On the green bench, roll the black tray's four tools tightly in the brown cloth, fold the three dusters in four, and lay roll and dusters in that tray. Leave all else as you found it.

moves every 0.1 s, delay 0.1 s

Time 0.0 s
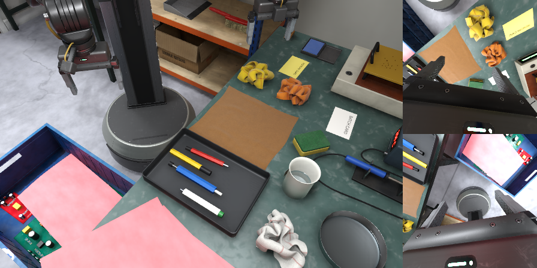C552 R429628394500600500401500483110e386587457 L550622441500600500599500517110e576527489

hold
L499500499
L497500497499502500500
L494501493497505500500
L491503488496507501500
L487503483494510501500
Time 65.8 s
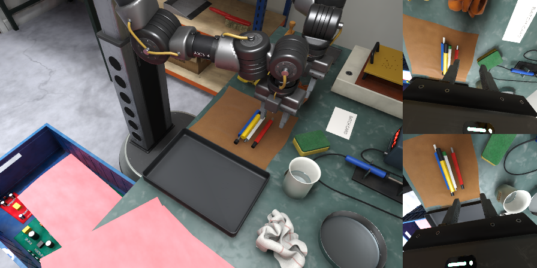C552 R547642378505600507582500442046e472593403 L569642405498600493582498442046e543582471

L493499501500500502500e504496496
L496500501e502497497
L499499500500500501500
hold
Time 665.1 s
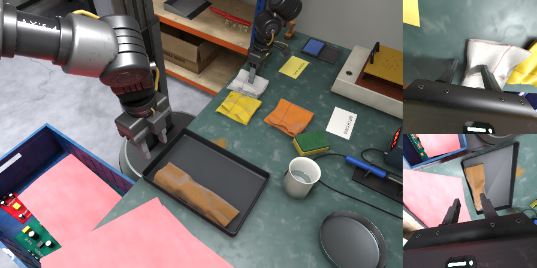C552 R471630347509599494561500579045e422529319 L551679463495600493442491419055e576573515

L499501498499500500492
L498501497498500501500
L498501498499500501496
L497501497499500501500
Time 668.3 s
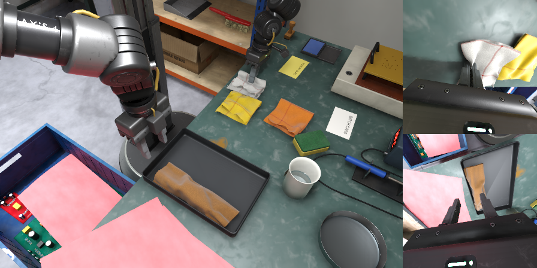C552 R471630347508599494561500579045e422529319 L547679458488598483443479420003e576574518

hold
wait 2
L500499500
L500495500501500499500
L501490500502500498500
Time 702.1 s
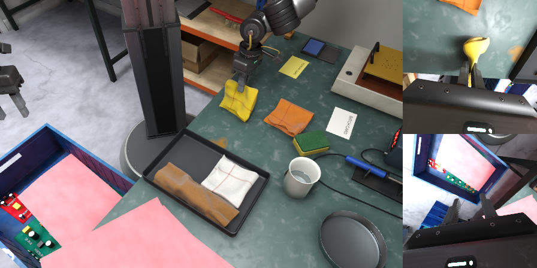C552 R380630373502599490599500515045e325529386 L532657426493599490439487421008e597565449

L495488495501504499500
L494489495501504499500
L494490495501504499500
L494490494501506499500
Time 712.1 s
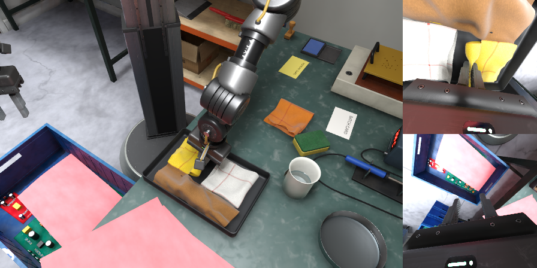C552 R380630373502599490599500515045e325529386 L499675366485598510420482556006e535563394

L500501500499500499500
L501500499
L502500499499500498506
L502500499499500498500
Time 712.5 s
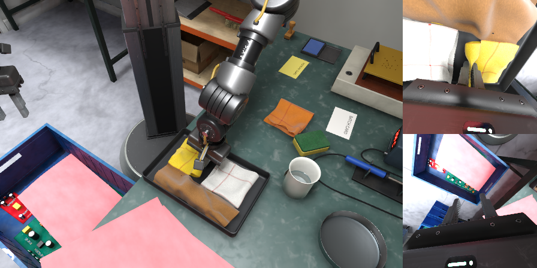C552 R380630373502599490599500515045e325529386 L500676365486599509419483557006e535563394

L502500499499501498512
L503499498498500498500
L503499498498500498500
L503499498499500498500
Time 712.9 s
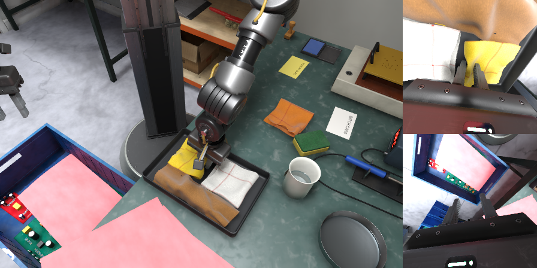C552 R380630373502599490599500515045e325529386 L500676365489599508419487557018e535563394

L502499499499500498505
L502498499499500498500
L502498499499500498500
L502499499499500499500
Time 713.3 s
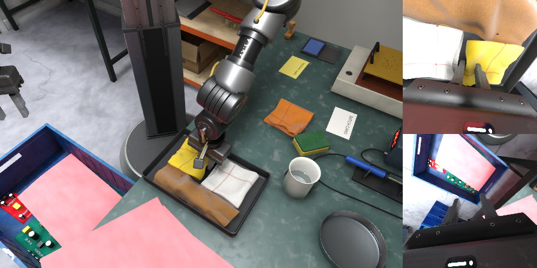C552 R380630373502599490599500515045e325529386 L502675364492600506419491557023e536562393

L501499500
L501498499
L502497498
L504496498500500499500
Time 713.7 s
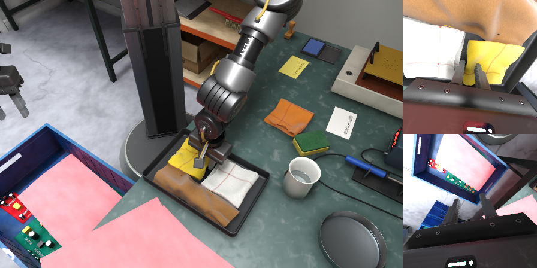C552 R380630373502599490599500515045e325529386 L502674363493600505419491557023e536562393

L504494498499500499500
L504493498
L504492497
L504491498500499499500
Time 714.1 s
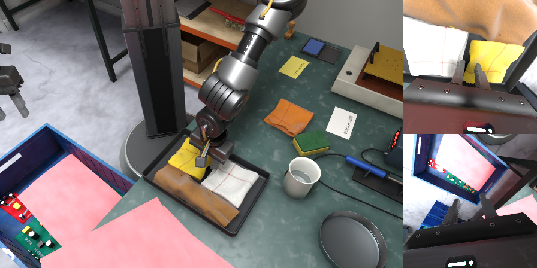C552 R380630373502599490599500515045e325529386 L504672362494600504418493557023e539560392

L503490498
L504489499500499499500
L505488499499498499503
L505486500
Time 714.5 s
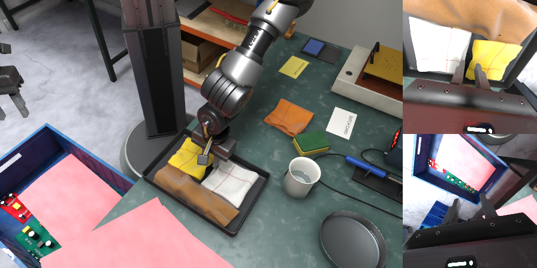C552 R380630373502599490599500515045e325529386 L505668362495600504418494556023e542558391

L504486500500499500500
L503491500
hold
hold
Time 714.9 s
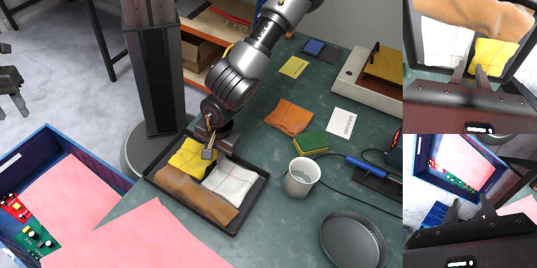C552 R380630373502599490599500515045e325529386 L507663362495600503417495555026e546554390

hold
hold
L506497506500495500500
L511493511499490499503
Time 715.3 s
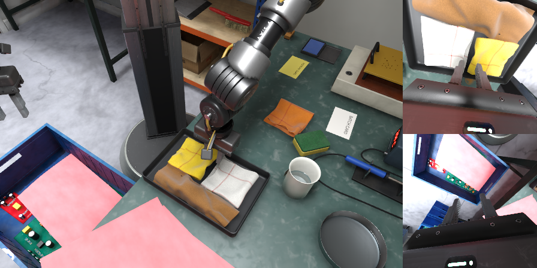C552 R380630373502599490599500515045e325529386 L507663362495600503416495554026e548554391

L515492513499488499500
L515493513499488500500
L516494514499488500500
L516494514499489500503
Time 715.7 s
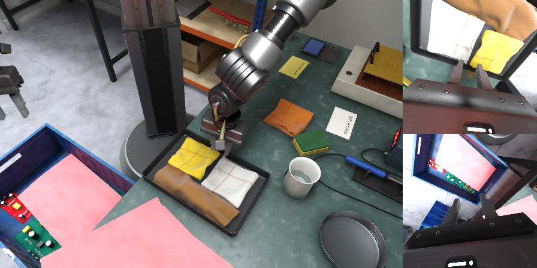C552 R380630373502599490599500515045e325529386 L512660367496600501409496541029e556554393

L517495515500489500500
L518496516500488500500
L519497517499488500500
L520498517499488500504e522498514
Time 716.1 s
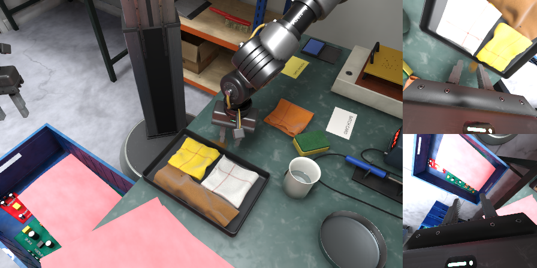C552 R380630373502599490599500515045e325529386 L521657374496600499403496522032e570554400

L521499518500487500500
L522500518500486500500
L523501520500485501500
L525501521500485501504
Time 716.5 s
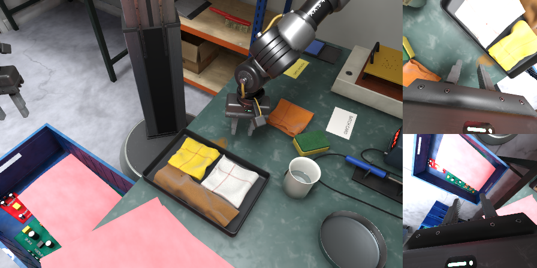C552 R380630373502599490599500515045e325529386 L530657381496600497400496502036e580553408

L527501522500485501500
L528501522499485501503
L528501523499485501500
L528501523500485501500
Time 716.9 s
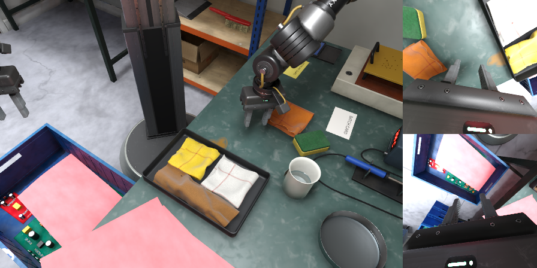C552 R380630373502599490599500515045e325529386 L542657390496600496402495480043e591553420

L528501522500485501500
L528501522500485501504
L526501522500485501500
L526501520499485501500
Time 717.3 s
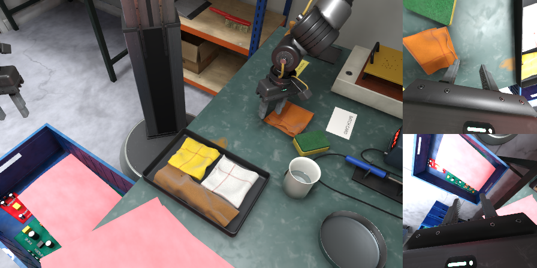C552 R380630373502599490599500515045e325529386 L554658400495600495409494458047e600550432

L524502519499485501500
L522502518500485501504
L520503517500488501500e510493518
L519504515500491501500
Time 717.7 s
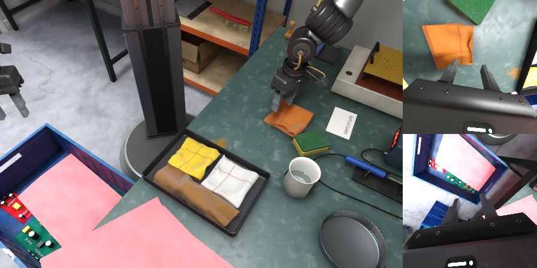C552 R380630373502599490599500515045e325529386 L563658407495600493420492441051e605548441

L518506514500492501500
L518508514500492501500
L517510514500492501500
L516512514501492500503
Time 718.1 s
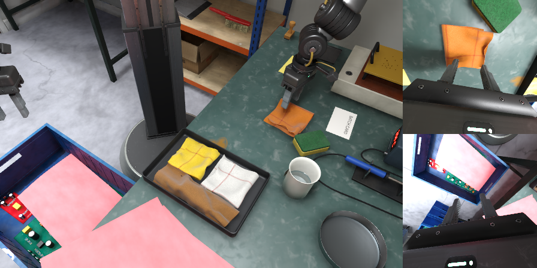C552 R380630373502599490599500515045e325529386 L572662414495600493429491430051e608547449

L515513512500492500500
L515514512500492500500
L514514512500493501500
L512514510500493501500
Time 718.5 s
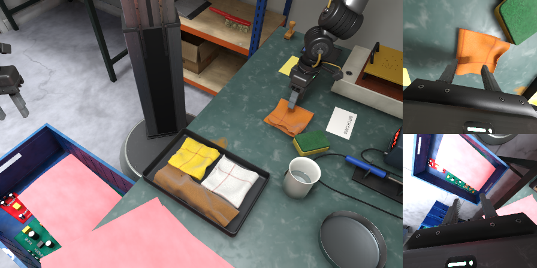C552 R380630373502599490599500515045e325529386 L578667419495600493438491422054e608548453

L508509507
hold
hold
hold
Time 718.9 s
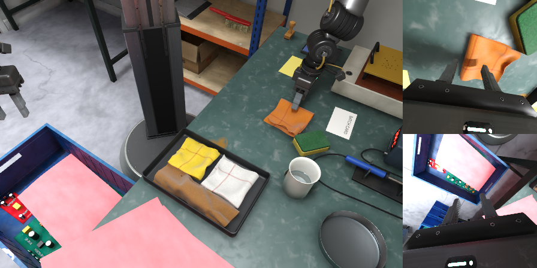C552 R380630373502599490599500515045e325529386 L581671421495600492442491419054e608549454

hold
hold
L500503500
L499507500
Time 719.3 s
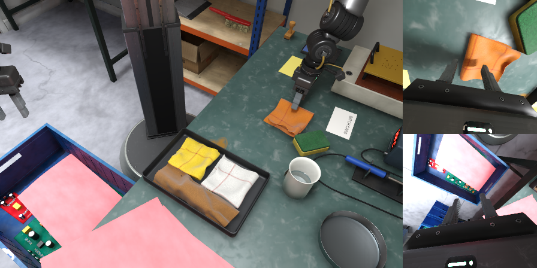C552 R380630373502599490599500515045e325529386 L581671421495600492442491419054e608549454

L499510500
L500511500
L499511499
L499511500
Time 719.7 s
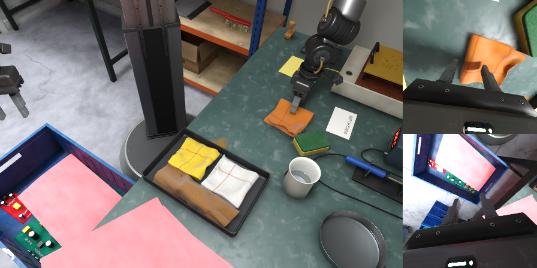C552 R380630373502599490599500515045e325529386 L581675421495600492442491419054e606552453

L500510500
L500508500
L500505500
L500501500500499500497
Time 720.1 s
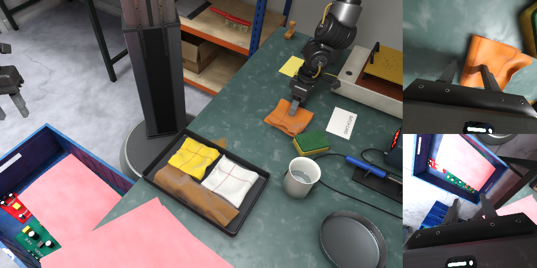C552 R380630373502599490599500515045e325529386 L581679421495600493442491419054e604555452

L499501499
L498501498500500501493
L498501498499500501500
L498501497498500501496
